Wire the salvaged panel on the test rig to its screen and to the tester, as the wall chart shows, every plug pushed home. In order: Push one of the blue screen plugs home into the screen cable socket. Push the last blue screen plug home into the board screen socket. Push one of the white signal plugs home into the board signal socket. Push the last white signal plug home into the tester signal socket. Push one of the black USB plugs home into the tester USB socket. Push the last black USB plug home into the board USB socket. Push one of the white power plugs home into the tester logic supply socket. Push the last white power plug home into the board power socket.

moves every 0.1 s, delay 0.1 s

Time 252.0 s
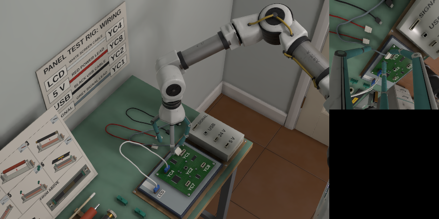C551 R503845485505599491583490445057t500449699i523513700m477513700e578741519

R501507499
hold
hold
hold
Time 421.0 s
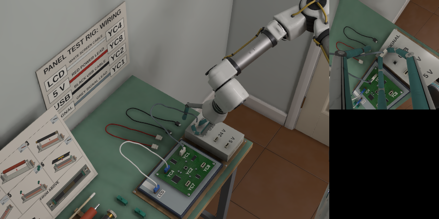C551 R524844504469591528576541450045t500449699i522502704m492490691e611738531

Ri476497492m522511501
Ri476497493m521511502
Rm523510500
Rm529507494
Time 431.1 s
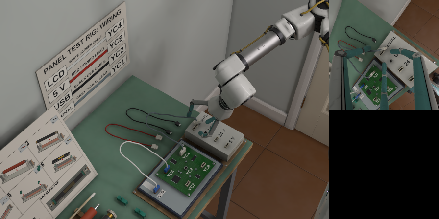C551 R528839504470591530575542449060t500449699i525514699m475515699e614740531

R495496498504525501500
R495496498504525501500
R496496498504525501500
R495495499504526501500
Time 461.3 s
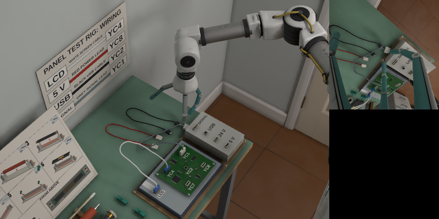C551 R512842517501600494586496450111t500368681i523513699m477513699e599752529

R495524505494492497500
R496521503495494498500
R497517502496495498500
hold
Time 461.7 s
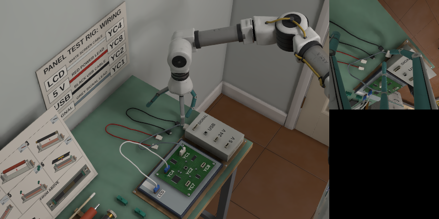C551 R511849518505599488590491457111t500368681i523513699m477513699e595757528

R500504499
hold
hold
hold
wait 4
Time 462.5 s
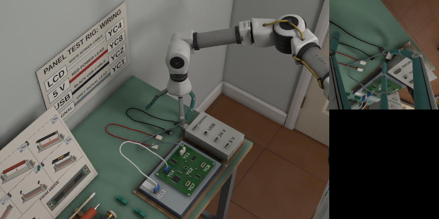C551 R511851518505599487590490458111t500368681i523513699m477513699e594758527

hold
R501502499498499500500
R502505498497499500500
R503509498496498500500
R504510498496499501500
R504509498
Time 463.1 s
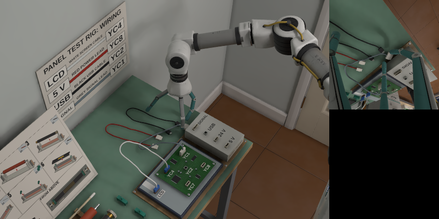C551 R512853518505598483591488460111t500368681i523513699m477513699e595760527

R503507498
R502506497
R501505497500499500500
hold
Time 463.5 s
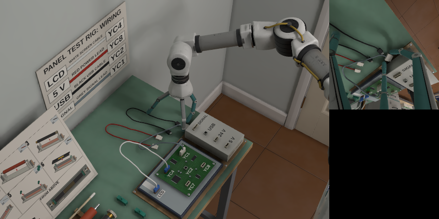C551 R512856517505598482591489460111t500368681i523513699m477513699e595761527

R501501498
hold
Rm500501501
hold
Rm500502501
Rm500503501
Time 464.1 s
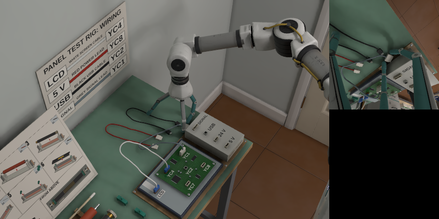C551 R512856517505598482591488461110t500368681i523513699m477513699e595761527

hold
Rm500504500
Rm500504499
Rm500504498
R501499499500500500500m499504498
R501499499498500500500
R501499499496500500500m497504500
R501499499495500500500m498504502
Rm500502502
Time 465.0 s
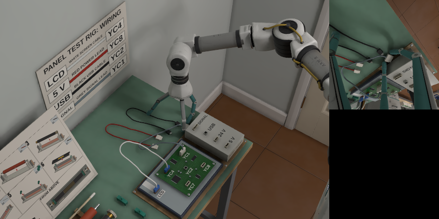C551 R512857517505598479591487461111t500368681i523513699m477514698e595762527

Rm502500501
Rm503500501
Rm503499501
Rm501499501
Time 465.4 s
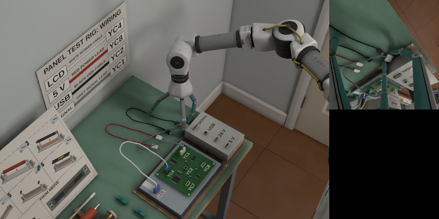C551 R512857517505597477591486461109t500368681i523513699m479514700e595763527

Ri495497500m505496500
Ri496498501m505496500
Ri496498501m506496500
Ri496498501m506496499
Ri496498501m507496499
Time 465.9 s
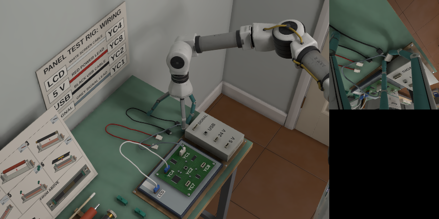C551 R512856517505597477591486461104t500368681i520511700m483509701e595763527

Ri496498501m507497499
Ri495498501
Ri494497500
hold
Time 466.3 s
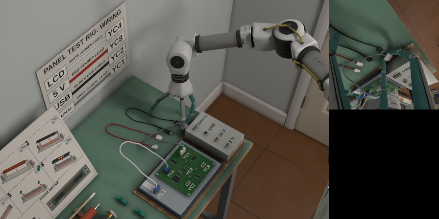C551 R512856517505597477591486461102t500368681i520511702m484507701e595762527

Ri495498499
hold
hold
R500499499
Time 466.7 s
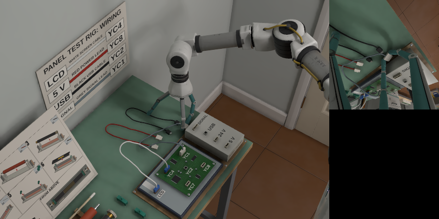C551 R512856517505597477591486461102t500368681i520511702m484507701e595762527

R500497499i495497499
R499495500m506500498
R498493500
Ri495499499m505500499
Ri494500499
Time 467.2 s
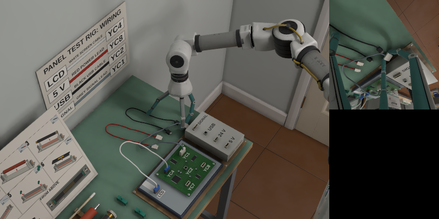C551 R512855517505597477591486461101t500368681i520510702m485506701e595762527

R500497499
Ri495499499
Ri495498499m506500499
hold
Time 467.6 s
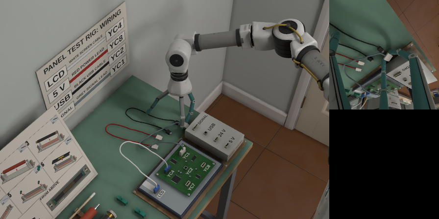C551 R512855518505597477591486461102t500368681i520511702m484507701e595762527

hold
hold
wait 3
R500493499501500500500e499495500
R499486499502501499500
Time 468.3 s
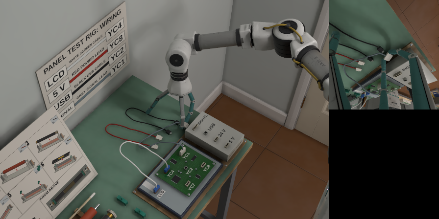C551 R512854518505597477591486461102t500368681i520510702m485507701e595762527

R498476499503503498500
R498469497504504497500
R502465493505506496500
R507464488506507495500
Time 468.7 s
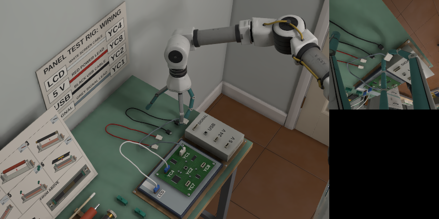C551 R511847518507598481589485457102t500368681i520510702m485507701e594757527

R514467483507508494500
R520472478508509493500
R525482474
R529491472
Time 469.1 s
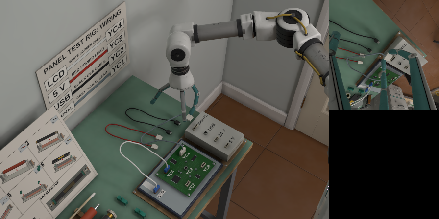C551 R516838512511599487584484448102t500368681i520510702m485507701e596751528

R532499471
R532503473
R528506476e518499505
R522509481e514500504
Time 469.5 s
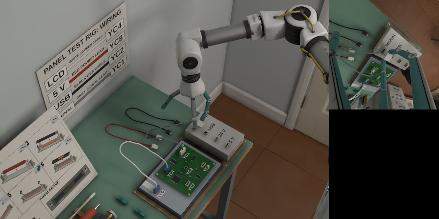C551 R526838504512599488583484447102t500368681i520510702m485507701e603750530

R516509487e511503503
R510509491e507505502
R506507494
R503505496
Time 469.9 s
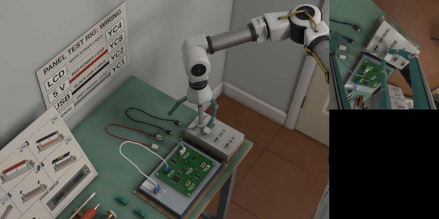C551 R530841501512599488583483447102t500368681i520510702m485507701e605751531

R501505498
R500504499
R499504500
R499503500
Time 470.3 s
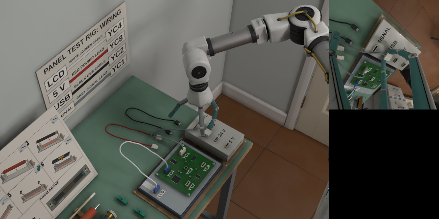C551 R530843501513598488583483447102t500368681i520510702m485507701e605751530

hold
hold
hold
R500500499
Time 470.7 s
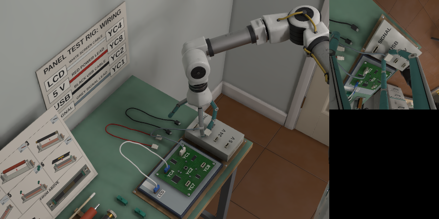C551 R530844501513598488583483447102t500368681i520511702m485507701e605752530

hold
R500500499
hold
hold
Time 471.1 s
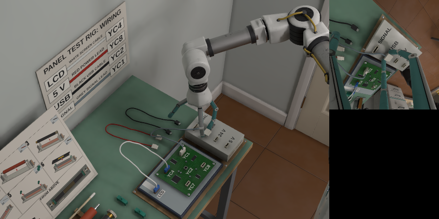C551 R529844501513598488583483447102t500368681i520511702m485507701e604752530

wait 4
R500501499
hold
R500500499
R501497499
R502495499
R502495499
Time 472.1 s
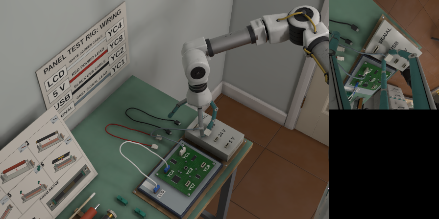C551 R529844501513598488583483447102t500368681i520511702m485507701e605752530

hold
hold
hold
hold
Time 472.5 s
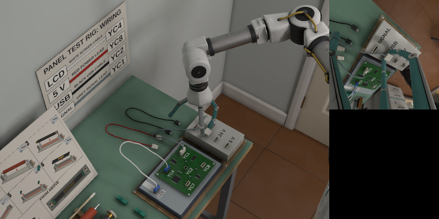C551 R530843501513598488583483448102t500368681i520510702m485507701e605751531

Ri489496497
hold
hold
Ri491498498m507500498
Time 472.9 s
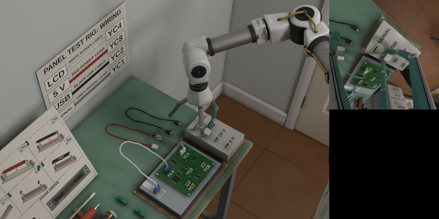C551 R530843501513598488583483448101t500368681i519509702m483507702e605751531

Ri492499498m508500498
Rm508499498
hold
hold
hold
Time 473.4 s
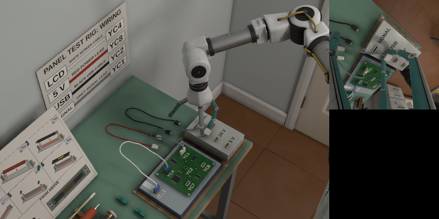C551 R530843501513598488583483447101t500368681i518509702m483507701e605751531

R501497498
R502496497
hold
hold
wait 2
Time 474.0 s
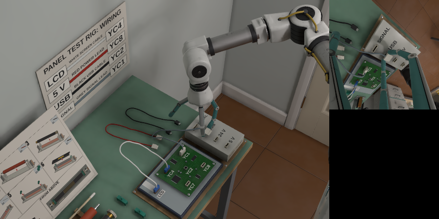C551 R530842501513598488583483448101t500368681i518509702m483507701e605751531

Ri479490494m520492494
Ri478489494m521492494
Ri478491494m521494494
Ri479496494m520500495
Ri479498494
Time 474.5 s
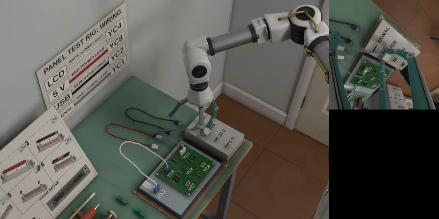C551 R530842501513598488583483448098t500368681i518504702m484502701e605751531

hold
hold
hold
hold
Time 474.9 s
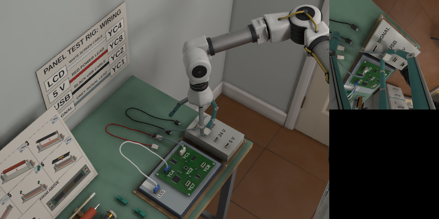C551 R530842501513598488583483448098t500368681i517505702m484503701e605751531

R501496498504501503500
R501492498508502507500
R500488498512503511500
R499486499515503514500
R498487500517503516500
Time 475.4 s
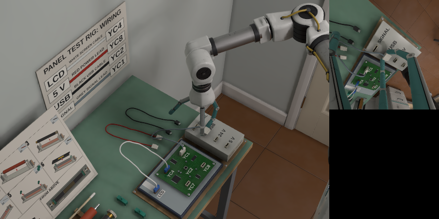C551 R530840501505600496583493445098t500368681i517505702m484503701e609749531

R497490501517502518500
R496494501516501519500
R495497502516500520500
R494500503516500520500e516500502
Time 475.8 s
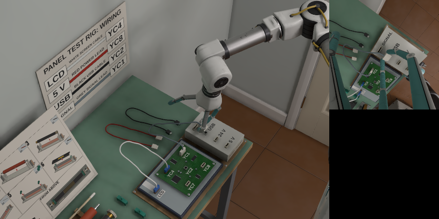C551 R527838503487598514581519444098t500368681i517505702m484503701e615747532

R494501503516500520500e514501502
R494501503515500521500
R494501503515500521500
R494502503515500521500
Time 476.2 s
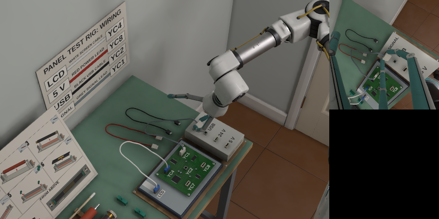C551 R524838506466589531574545450098t500368681i517505702m484503702e618747533

R494502503515500520500
R494503502514500518500e500511501
R495503501512500516500
R496505499508500511500
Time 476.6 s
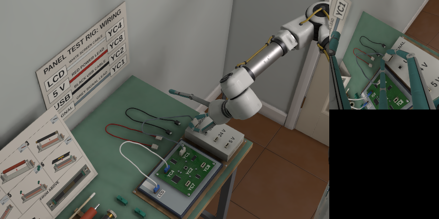C551 R521838508450574544562566459098t500368681i517505702m484503702e618751533

R499507499
R500507498
R501506498
R501504498
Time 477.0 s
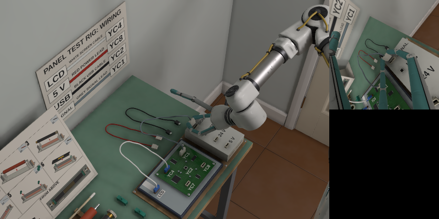C551 R520840509444568548557573462098t500368681i517505702m484503702e617753533

hold
hold
hold
hold
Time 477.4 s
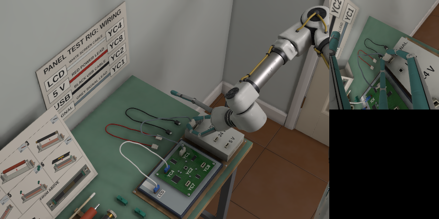C551 R520841509444568548557573462098t500368681i517505702m484503702e616754532

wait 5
R502499497
R503499497
R503498496
R503497496499500498500
R503496497498500496500
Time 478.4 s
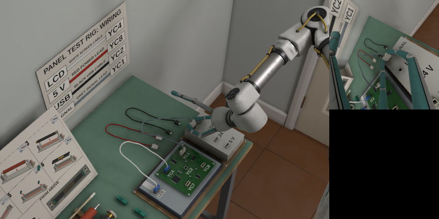C551 R521841508445568548557573462098t500368681i517505702m484503702e617754533

R503495497496500494500
R502495498494500492500
R502495498492500489500
R501495499490500486500
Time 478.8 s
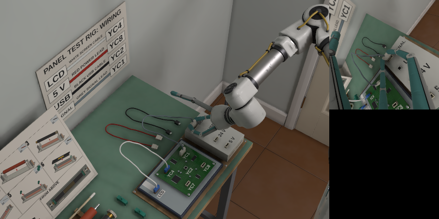C551 R522840508450575544563566458098t500368681i517504702m484503702e617752533

R500495499488500484500e502486500
R499495499486500483500e499486499
R497495500485500482500
R497496500485500481500
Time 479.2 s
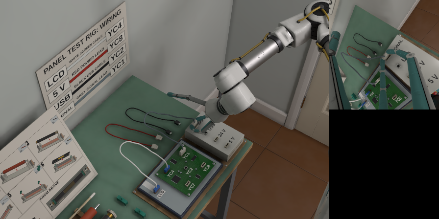C551 R523840507465588532573548450098t500368681i518504702m484503702e616747532

R496496501485500481500
R495496501485500481500
R495496502485500481500
R495497502485500481500
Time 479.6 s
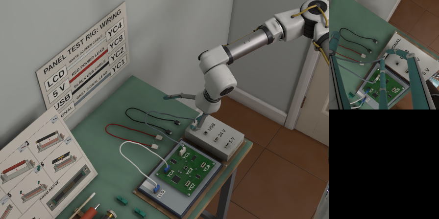C551 R522840507484597517580523444098t500368681i518504702m484503702e611746532

R495497502485500481500
R495498502485500481500
R495499502485500481500
R495500502485500481500
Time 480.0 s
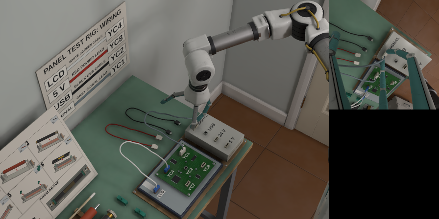C551 R522840508504600501582497443098t500368681i518504702m484503702e603748530

R495500502486500481500
R496500501487500482500
R496500501488500484500
R498500500492500489500
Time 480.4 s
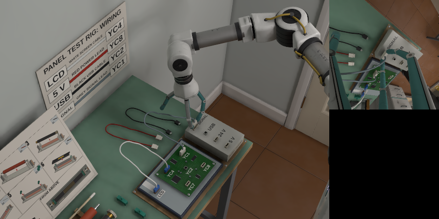C551 R522841508523596485579472445098t500368681i518504702m484503702e592751526

R499499499495500494500
hold
hold
hold
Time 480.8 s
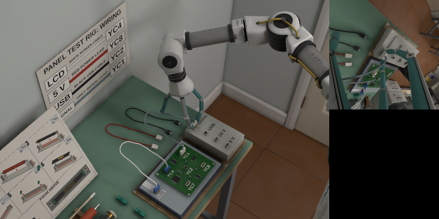C551 R521840508528594481577466446098t500368681i517504702m484503702e588753525

hold
hold
hold
hold
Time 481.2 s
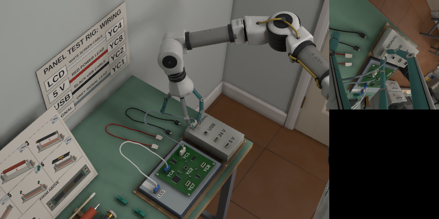C551 R521840508528594481577466446098t500368681i517504702m484503702e588753525

hold
hold
hold
R501497499505500505500
R501495498509500511500e519487508
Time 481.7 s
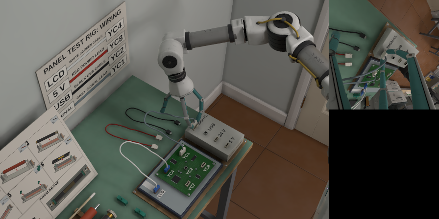C551 R521840508528594481577466446098t500368681i518504702m484503702e589753525

R503492497512500515500
R505490496513500517500
R506491495511500515500
R507493494508500512500
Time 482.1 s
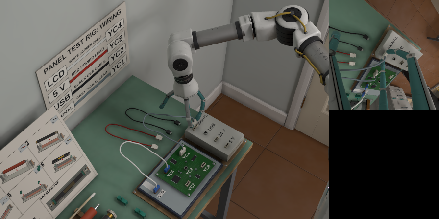C551 R521839508514599494581485443098t500368681i517504702m484503702e598747529

R506495494
R505497494
R503499495501500501500
R502499497
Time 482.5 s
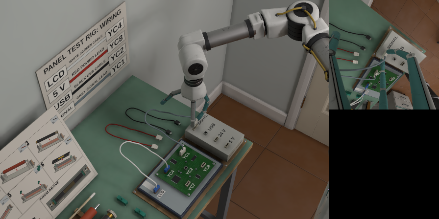C551 R522838507506600499582495443098t500368681i517504702m484503702e602746530

hold
hold
hold
hold
